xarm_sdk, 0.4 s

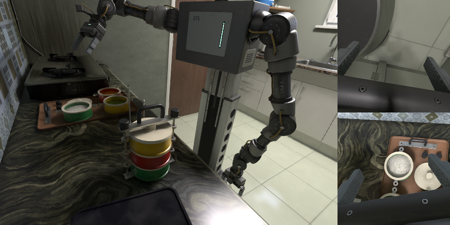R 557 -339 1153, 66 6 -75, 9 -100 0, 110. L 74 274 423, 9 0 -100, 21 98 2, 110. Base. Camera 865 479 1287, -65 -60 -47, -70 71 6
right.set_servo_cartesian([556.8, -339.4, 1153.1, -180.0, -41.8, 5.1])
right.set_gripper_position(850)
left.set_servo_cartesian([73.6, 274.4, 423.1, 179.1, 5.0, 167.6])
left.set_gripper_position(850)
base.move(0.0, 0.0, 0.0)

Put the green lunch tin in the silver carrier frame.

right.set_servo_cartesian([552.5, -339.6, 1155.3, -180.0, -42.0, 5.1])
left.set_servo_cartesian([72.1, 274.5, 423.5, 179.0, 5.3, 167.6])
base.move(21.7, 0.0, 0.0)
